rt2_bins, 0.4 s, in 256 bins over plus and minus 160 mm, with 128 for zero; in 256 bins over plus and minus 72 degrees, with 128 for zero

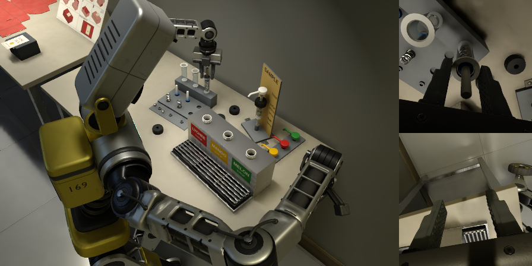R 449 -340 243, 0 0 -100, -96 -29 0, 50. L 510 408 153, 0 0 -100, 83 -56 0, 33. Base. Camera -2 -694 1062, 28 64 -72, 92 -40 0

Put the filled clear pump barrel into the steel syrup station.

0 128 128 128 128 128 128 140 128 126 179 128 128 128 188 128 128 128
